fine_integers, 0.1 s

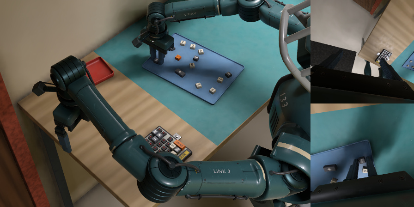R 620 -201 16, 0 0 -100, 99 -17 0, 23. L 536 339 307, 0 0 -100, 0 -100 0, 110. Base. Camera 0 896 1340, 31 -54 -78, -88 -48 -2
62002,-20102,1594,23969,20290,32,2304,53588,33878,30663,31413,24,3,11000,0,0,0

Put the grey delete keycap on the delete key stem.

62001,-20104,1495,23972,20289,54,1205,53626,33891,30625,31412,26,-1,11000,-11,-3,0
